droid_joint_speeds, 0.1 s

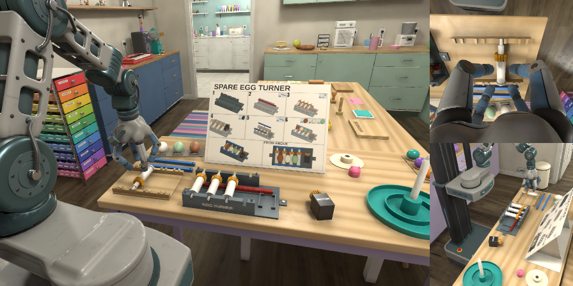R joints -85 80 24 111 0 40 -44, 466 199 80, 9 1 -100, 66 75 6, 48, tips 0 -34 157, 34 0 158, 0 34 158, -34 0 157. Torso joints 581. Base. Camera -148 -249 493, 85 27 -44, 28 -96 -4

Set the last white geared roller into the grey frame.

[0.12, -0.13, 0.29, -0.11, 0.01, -0.06, -0.02, 0.70, 0.000, 0.000, 0.000, 0.000, 0.000, 0.000, 0.000, 0.000, 0.000, 0.000, 0.000, 0.000, 0.000, 0.000, 0.000, 0.00]
